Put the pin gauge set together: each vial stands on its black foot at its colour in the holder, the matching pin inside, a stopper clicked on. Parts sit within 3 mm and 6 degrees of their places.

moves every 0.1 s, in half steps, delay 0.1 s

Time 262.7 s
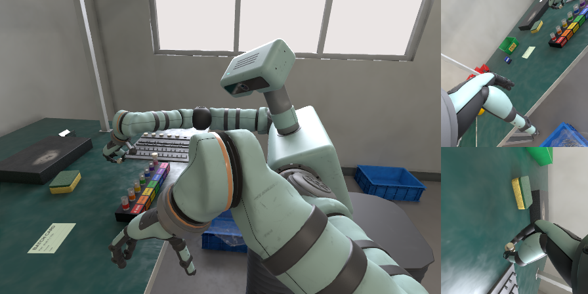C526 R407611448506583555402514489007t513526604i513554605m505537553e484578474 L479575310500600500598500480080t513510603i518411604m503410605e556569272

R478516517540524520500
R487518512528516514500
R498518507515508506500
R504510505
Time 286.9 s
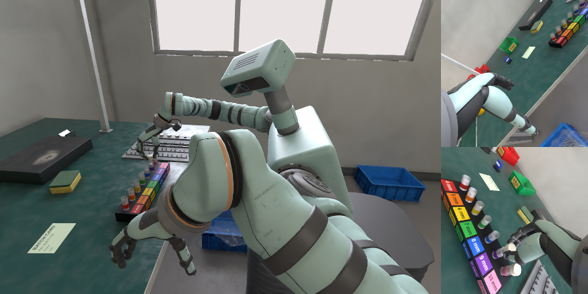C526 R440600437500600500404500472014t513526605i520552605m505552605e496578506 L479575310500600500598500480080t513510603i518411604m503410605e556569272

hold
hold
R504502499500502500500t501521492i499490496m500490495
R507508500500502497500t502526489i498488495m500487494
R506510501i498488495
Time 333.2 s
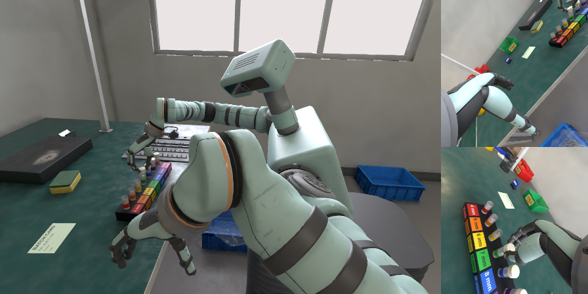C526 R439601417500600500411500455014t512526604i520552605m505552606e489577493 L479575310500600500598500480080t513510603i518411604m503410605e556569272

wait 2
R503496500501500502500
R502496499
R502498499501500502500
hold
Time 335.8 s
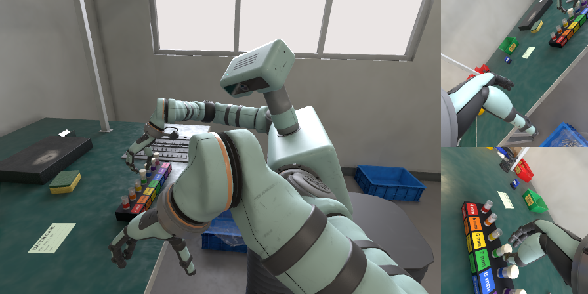C526 R439601417499600501411500455024t512522605i520558605m505558606e489577493 L479575310500600500598500480080t513510603i518411604m503410605e556569272

R487490492501498494500m500501500
R480496490501500492500
R480498490503500490500
R489498496m500499500
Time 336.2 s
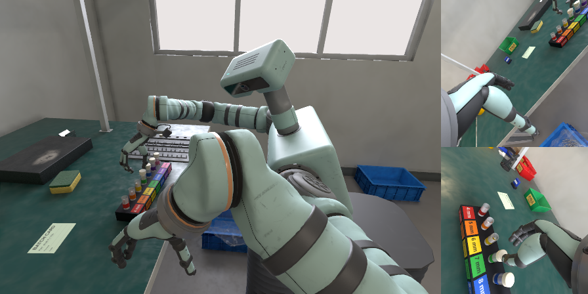C526 R435600415505600502411505454027t512519605i520559605m505560606e488575489 L479575310500600500598500480080t513510603i518411604m503410605e556569272

hold
hold
R503498500
hold
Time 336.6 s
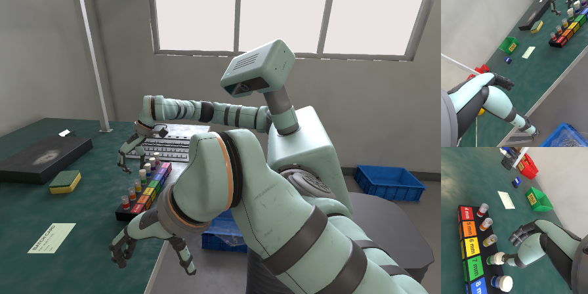C526 R434600415506600503411507454027t512519605i520559605m505559606e487575487 L479575310500600500598500480080t513510603i518411604m503410605e556569272

R504500499
R504502499
R506504501
R504506502
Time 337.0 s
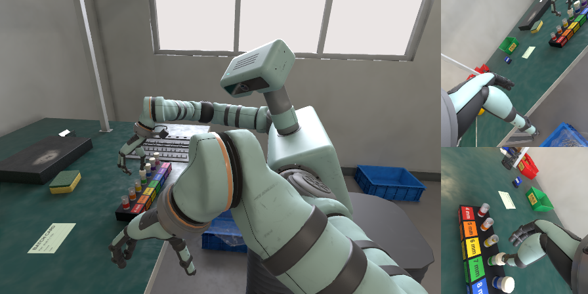C526 R435601414506600503411507454027t512519605i520559605m505559606e487575487 L479575310500600500598500480080t513510603i518411604m503410605e556569272

R501508502
R501512502t501500500i500501500
R501516502
R501518502t501501500
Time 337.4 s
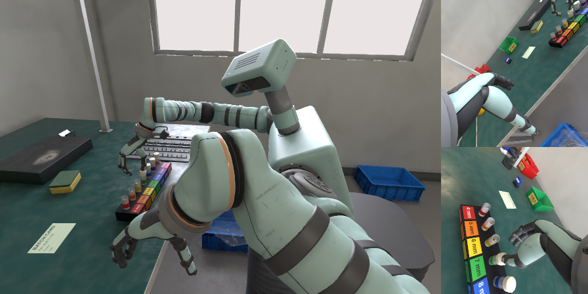C526 R435601414506600503411507454028t512519604i520559605m505559606e487576487 L480575310500600500598500480080t513510603i518411604m503410605e556569272

R500522503
R500524503
hold
R500522503
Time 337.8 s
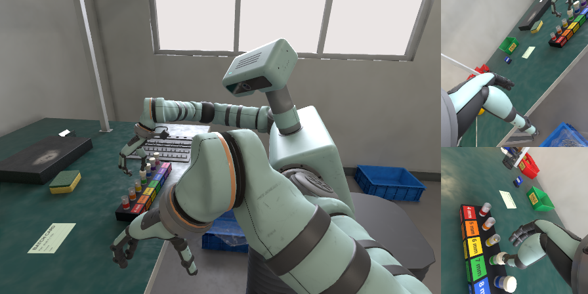C526 R435601414507600503412508454027t512520604i520559605m505559606e487576487 L480575310500600500598500480080t513510603i518411604m503410605e556569272

R500514503t502500501
R500504503t502499502
R501490502
R503480500
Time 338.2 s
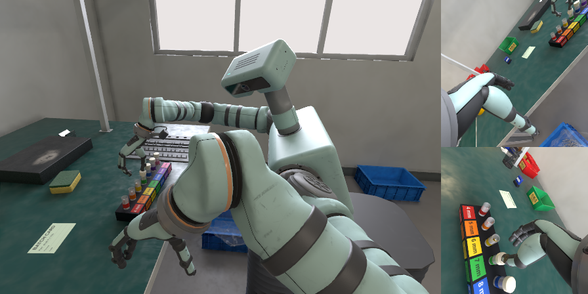C526 R435601414508600503412508454028t513519605i520559605m505559606e487576487 L479575310500600500598500480080t513510603i518411604m503410605e556569272

R504480502
Rt499501499
hold
hold
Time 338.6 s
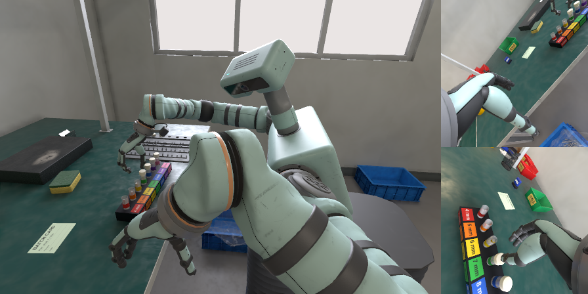C526 R435599414506600503411507454027t513520605i520559605m505559606e487574487 L479575310500600500598500480080t513510603i518411604m503410605e556569272

hold
hold
R517500510498502507500
R532506516494502512500
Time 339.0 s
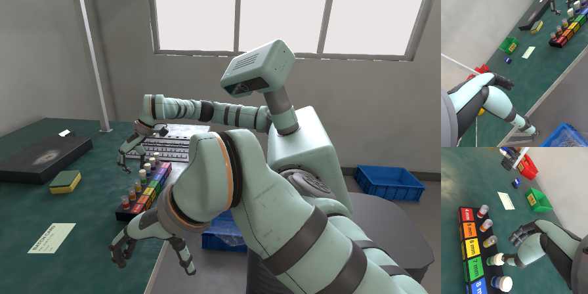C526 R435599415506600502411506454027t513520604i520559605m505559606e487574487 L479575310500600500598500480080t513510603i518411604m503410605e556569272

R526514515494502509500
R512522509
R504518502500500500500
R503510500
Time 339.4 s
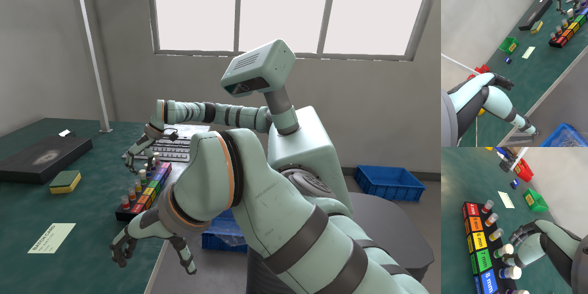C526 R439603417500600500411500455027t513520604i520559605m505559606e489578493 L479575310500600500598500480080t513510603i518411604m503410605e556569272

hold
hold
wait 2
Rt500505500i500496500m500494499
hold
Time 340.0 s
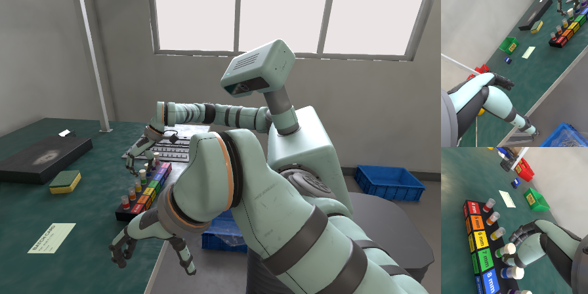C526 R439604417500600500411500455027t513520604i520559605m505559606e489578494 L479575310500600500598500480080t513510603i518411604m503410605e556569272

Ri500496500
Rt500504500i500496500m500495500
Rt500499500i500496500m500501500
Ri500496500
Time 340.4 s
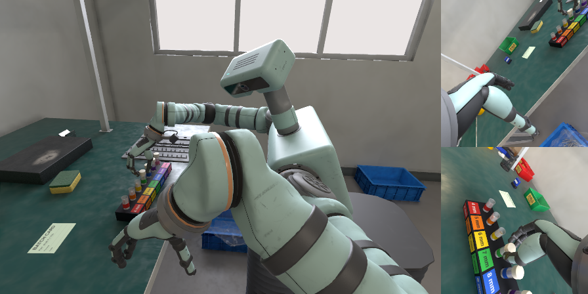C526 R439604417500600500411500455018t513524605i520555605m505554605e489578494 L479575310500600500598500480080t513510603i518411604m503410605e556569272

Ri500496500
Rt500503499i500500499m500499500
Rt501508498i500499499m500496499
Rt501509498
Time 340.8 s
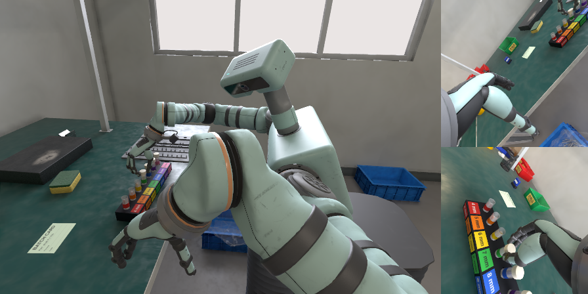C526 R439604417500600500411500455018t513523605i520552605m505555605e489578494 L479575310500600500598500480080t513510603i518411604m503410605e556569272

Rt500506499
Rt500506499i499497499m500497499
Rt500507498i499496499m500496499
Rt501509498
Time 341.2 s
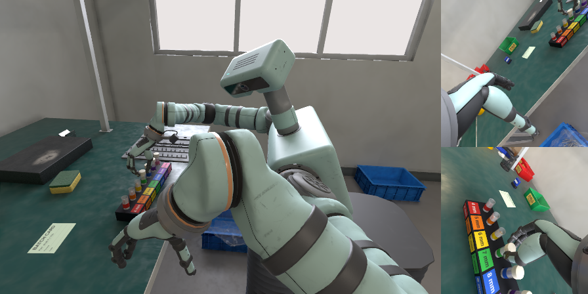C526 R439604417500600500411500455015t513525604i520553605m505553605e489579494 L479575310500600500598500480080t513510603i518411604m503410605e556569272

R501490502i499496499
R501480502i499495499m500495498
R503470500
R503466500
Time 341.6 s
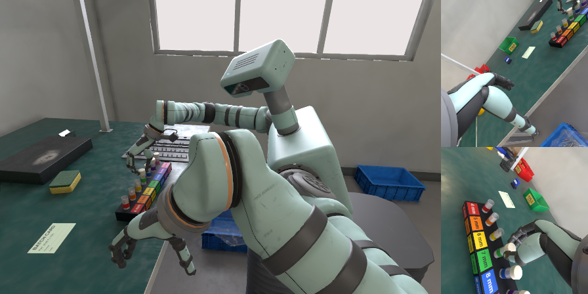C526 R439602417500600500411500455015t513526604i520553605m505553605e489577493 L479575310500600500598500480080t513510603i518411604m503410605e556569272

R501468502t501510497
R504474502
R504482502
Rm500495498
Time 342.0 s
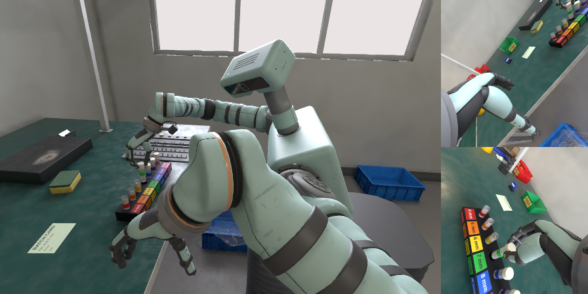C526 R439596417500600500411500455014t513526604i520552605m505553605e489573493 L479575310500600500598500480080t513510603i518411604m503410605e556569272

Ri499494498
Rt501511497m500494498
hold
R503496500501500502500
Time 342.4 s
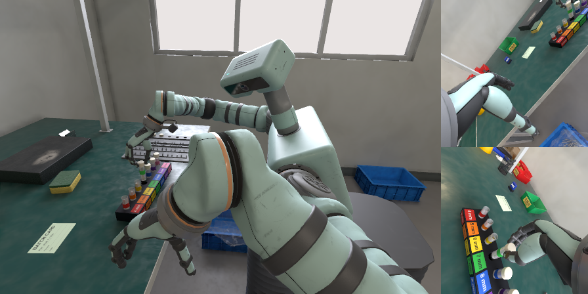C526 R439596417500600500411500455014t513526604i520552605m505553605e489573493 L479575310500600500598500480080t513510603i518411604m503410605e556569272

R503492500502500503500t501512496
R504490499505498504500
R503490498511498504500
R503492498511500504500
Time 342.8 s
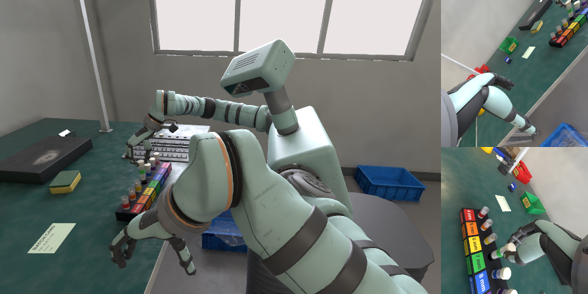C526 R439595416498600502411499454014t513526604i520552605m506553605e489572492 L479575310500600500598500480080t513510603i518411604m503410605e556569272

R505494496508500501500
R503496498506500501500
R503496498507500502500
hold
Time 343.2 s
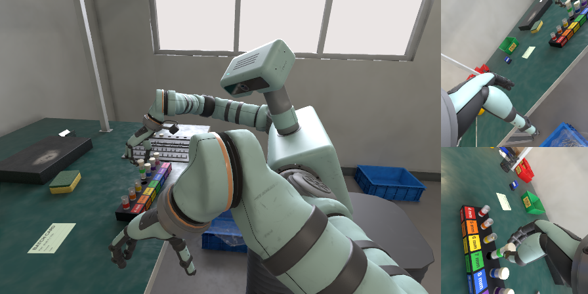C526 R439594416497600509411501454014t513526604i520552605m506553605e488569490 L479575310500600500598500480080t513510603i518411604m503410605e556569272

R503496500504500502500
R502498499504500502500
R503498498503500500500
R504498499503500500500
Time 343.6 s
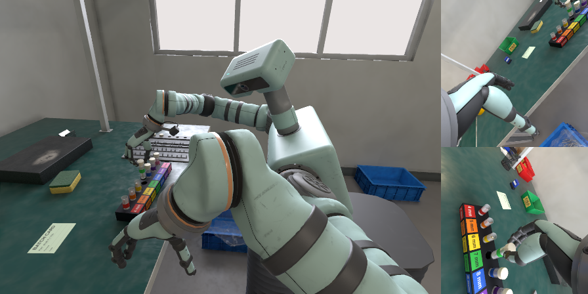C526 R439594415495599513411502454014t513526604i520552605m506553605e488568488 L479575310500600500598500480080t513510603i518411604m503410605e556569272

R503496500503500500500
R503496500503500500500
hold
hold
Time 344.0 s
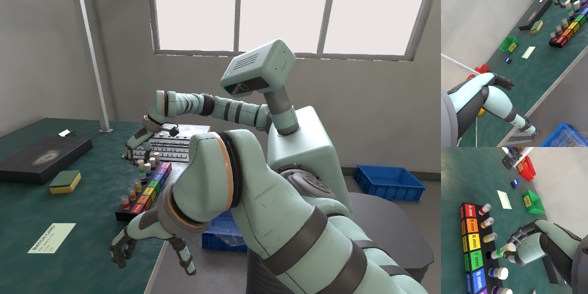C526 R439594415496599515411503455014t513526604i520552605m506553605e488567487 L479575310500600500598500480080t513510603i518411604m503410605e556569272

R506496501502500509500
R508498501505500516500m499493497
R511498502505500516500e501512504
R508498501506498511500
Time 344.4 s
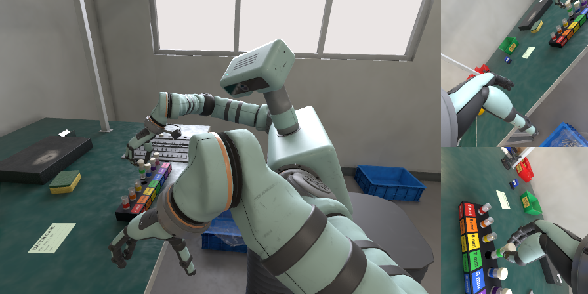C526 R440594415489598517411498455014t513526604i520552605m505553605e488567488 L479575310500600500598500480080t513510603i518411604m503410605e556569272

R496498495512502489500
R488498494516504471500
R500496500501500494500
R513494508487498522500
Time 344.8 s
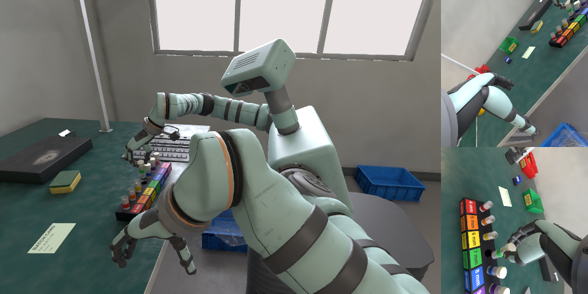C526 R439595414496597525411508455014t513526604i520552605m505552605e486565483 L479575310500600500598500480080t513510603i518411604m503410605e556569272

R505494506495500504500
R493496498509502478500
R500498497502500496500
R512496506487498522500
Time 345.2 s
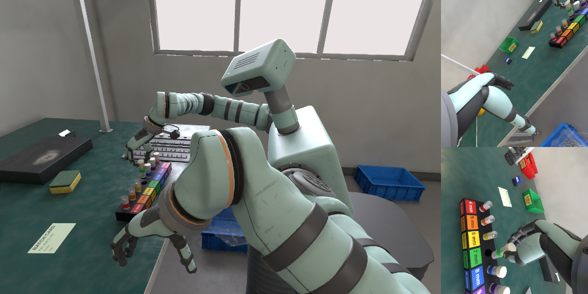C526 R439594415496597523411507455014t513526604i520552605m505552605e487565483 L479575310500600500598500480080t513510603i518411604m503410605e556569272

R505496506495500504500
R493496500509502478500t500511497
R499496498501500494500
R512496503487498522500
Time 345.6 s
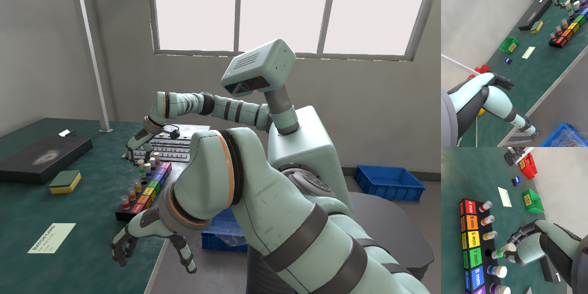C526 R439594415496597522411507455014t513526604i520552605m505552605e487565484 L479575310500600500598500480080t513510603i518411604m503410605e556569272

R506496505495500504500
R493496500509502478500
R499496498501500494500
R512496503488498521500
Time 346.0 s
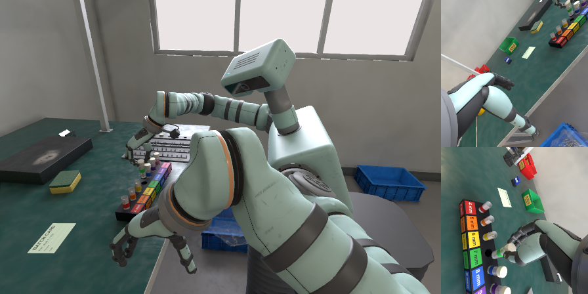C526 R439594415497598521411507455014t513526604i520552605m505552605e487566485 L479575310500600500598500480080t513510603i518411604m503410605e556569272

R506496505496500505500
R492496499509502476500
R491496494510502477500
R498496497504500492500
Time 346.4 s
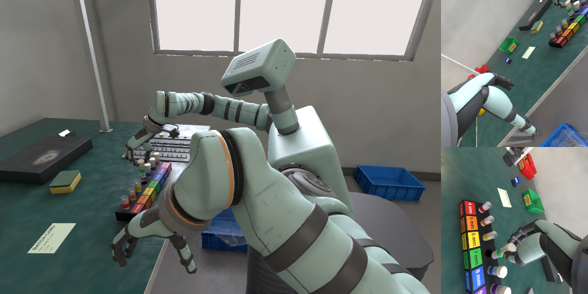C526 R439594415498598520411507455014t513526604i520552605m505552605e487565485 L479575310500600500598500480080t513510603i518411604m503410605e556569272

hold
R504496505
hold
hold
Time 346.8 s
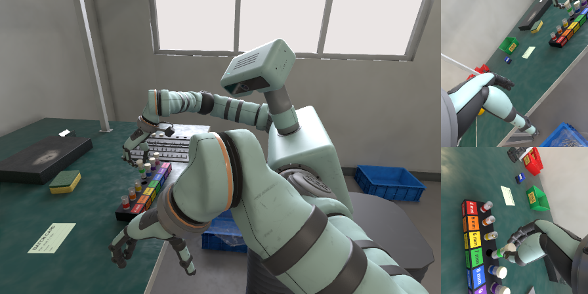C526 R439594415502598522411512456014t513526604i520552605m505552605e487564483 L479575310500600500598500480080t513510603i518411604m503410605e556569272

R497498502490502487500
R492496509482504476500
R492496513476504478500
R497496512473502488500
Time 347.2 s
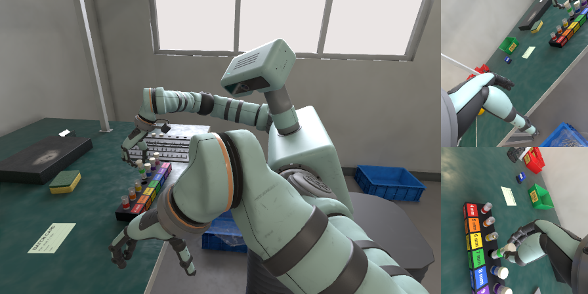C526 R438594415513598513412518456014t513526604i520552605m505552605e487566484 L479575310500600500598500480080t513510603i518411604m503410605e556569272

R501496514472502496500
R504496515474502502500
R508496511477502510500
R510496510480502517500
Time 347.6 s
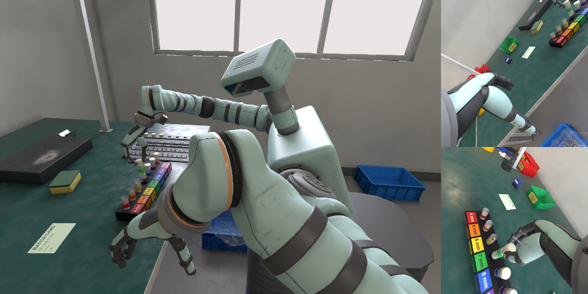C526 R437594417516599495412512454014t513526604i520552605m505552605e488571490 L479575310500600500598500480080t513510603i518411604m503410605e556569272

R512496509486502521500
R514498505491502522500
hold
R506498501501500504500
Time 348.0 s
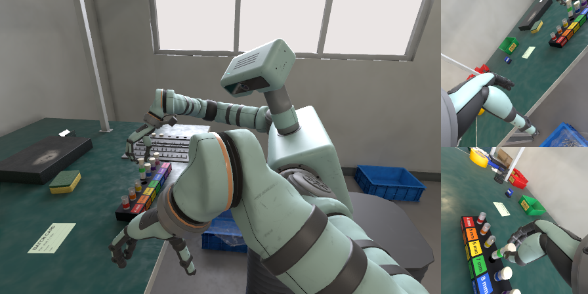C526 R439594418501599484411494455014t513526604i520552605m505552605e492577498 L479575310500600500598500480080t513510603i518411604m503410605e556569272

R502498499506500501500
R502500499507500500500
R503498498507500500500
R503498498510500500500
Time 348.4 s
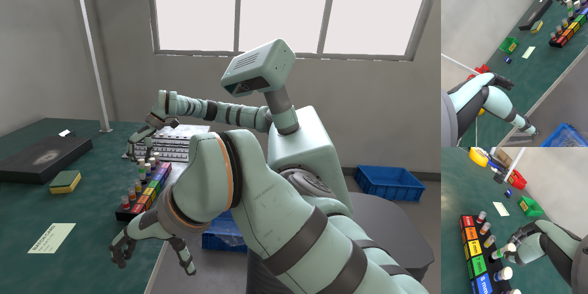C526 R439595418499599487411493455014t513526604i520552605m505552605e491577498 L479575310500600500598500480080t513510603i518411604m503410605e556569272

R502500496510500500500
R502500496510500500500
R502500496510500500500
R503498498508500501500
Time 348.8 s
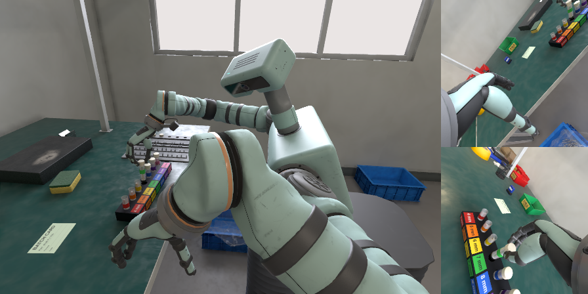C526 R439595417500600494411497455014t513526604i520552605m505552605e490574495 L479575310500600500598500480080t513510603i518411604m503410605e556569272

R503498498506500501500
hold
R501498502502500499500
hold
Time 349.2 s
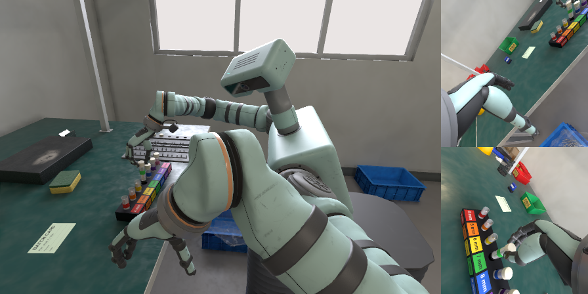C526 R439596417500600499411499455014t513526604i520552605m505552605e489573493 L479575310500600500598500480080t513510603i518411604m503410605e556569272

R503496500
hold
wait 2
R502500503498500501500
R502506503
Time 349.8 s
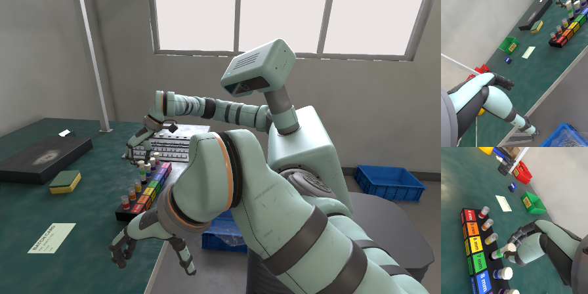C526 R439596417500600499411500455014t513526604i520552605m505552605e489573493 L479575310500600500598500480080t513510603i518411604m503410605e556569272

R502512503
R503516500
R503518500
R503518500
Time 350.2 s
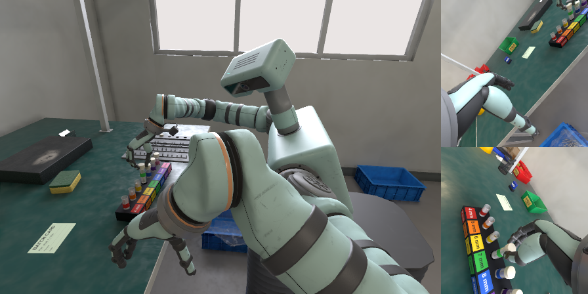C526 R439599417500600499411499455014t513526604i520552605m505552605e490575494 L479575310500600500598500480080t513510603i518411604m503410605e556569272

R502514503494498499500
R502508503492500499500t499511497
R502506503493500498500
R502504503496500498500
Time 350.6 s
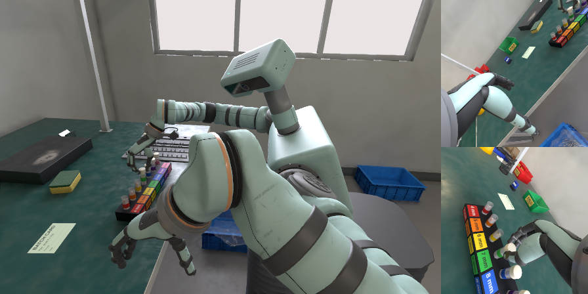C526 R439602417500600495411498455014t512526604i520552605m505552605e490578495 L479575310500600500598500480080t513510603i518411604m503410605e556569272

R501502502497500500500
R503502500
R503500500501500502500
R503500500503500500500
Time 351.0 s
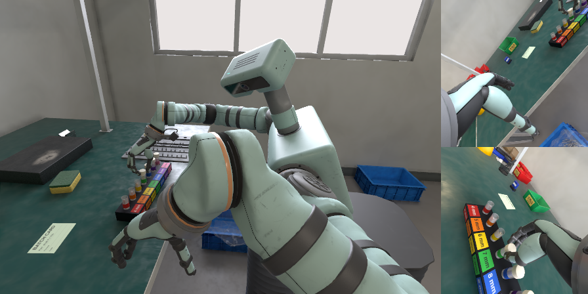C526 R439604417501600493411498455014t511525604i520552605m505552605e490580496 L479575310500600500598500480080t513510603i518411604m503410605e556569272

R503498500503500500500
hold
Rt501512497i500496499
hold
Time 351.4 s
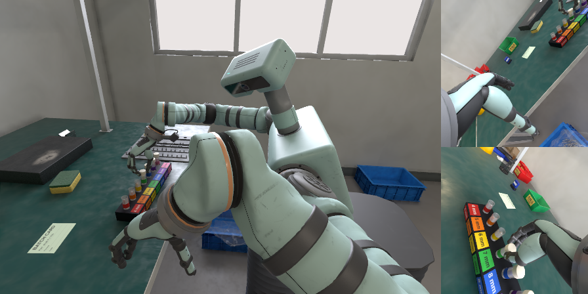C526 R439604417501600495411498455014t511525604i520552605m505552605e490579495 L479575310500600500598500480080t513510603i518411604m503410605e556569272

Rt501509498i500497499m500495498
Rt500503499i499499499m500498499
Rt500499500i499500500m500501500
Rt500498500i499501500m500501500
Rt500498500i500502500m500502500
Rt500498500i500503500m500503500
R503498500t500496500i500504500m500504500
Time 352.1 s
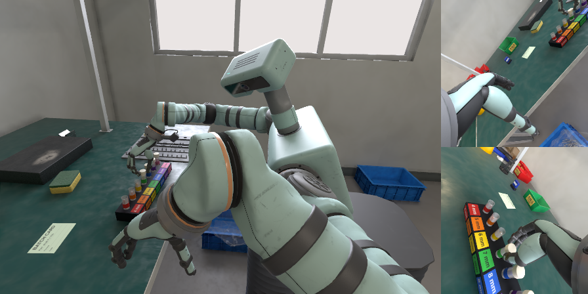C526 R439604417501600495411498455018t512523605i519553605m505554605e490579495 L479575310500600500598500480080t513510603i518411604m503410605e556569272

Rt500497500
Rt501498500i500503500m500503500
hold
R501494502m501501500
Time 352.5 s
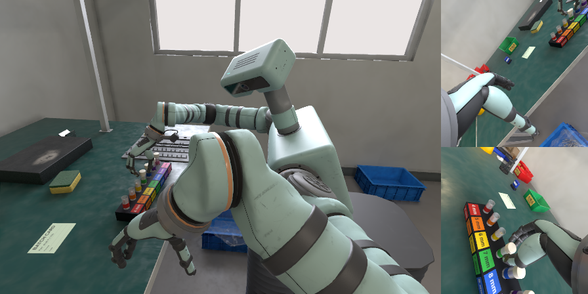C526 R439604417501600495411498455025t512520604i519557605m505558605e490580495 L479575310500600500598500480080t513510603i518411604m503410605e556569272

R501480502i501501500
R502462509500502500500
R497446547500510500500
R493442588500518500500
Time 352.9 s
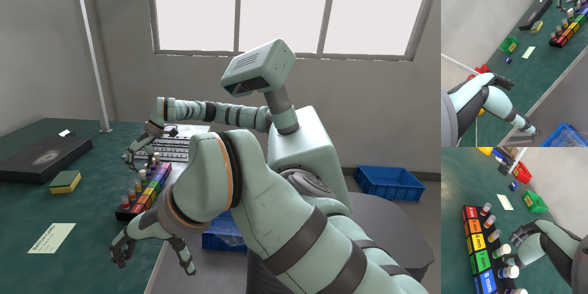C526 R439599419501600495410499456026t512520604i520559605m506559605e490577495 L479575310500600500598500480080t513510603i518411604m503410605e556569272

R492456616500522500500e537482563
R491476629503524500500e542494566
R489488633504526499500e546498565
R488496631502528499500
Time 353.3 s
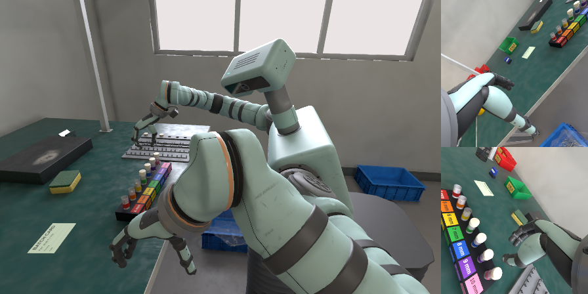C526 R437592444500600496404499472026t512520604i520559605m506559605e498572509 L479575310500600500598500480080t513510603i518411604m503410605e556569272

R488502631503528500500
R489506633503526500500
R489510633503526500500
R490516630504526499500
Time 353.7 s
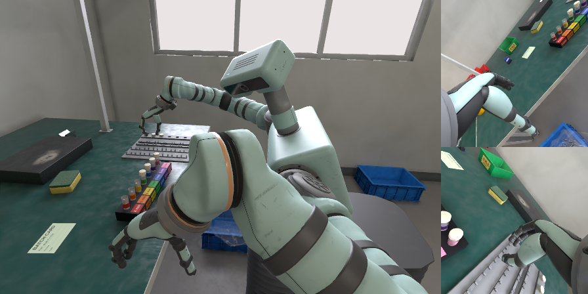C526 R434593473499600497400499492026t512520604i520559605m506559605e510572522 L479575310500600500598500480080t513510603i518411604m503410605e556570272

R488520628502528499500
R488524628502528499500
R490530627503526500500
R490536620503524500500
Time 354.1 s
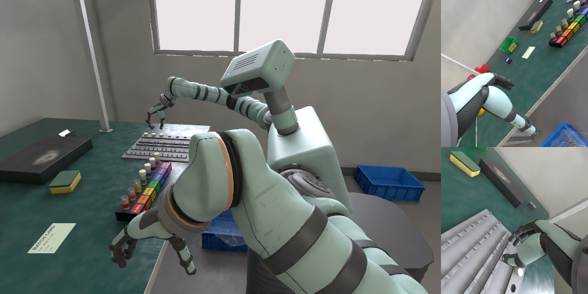C526 R431598502500600498401500513026t512520604i520559605m506559605e520574529 L479575310500600500598500480080t513510603i518411604m503410605e556570272

R490540600503520500500
R493542575503516500500
R498536544503510500500
R500522517
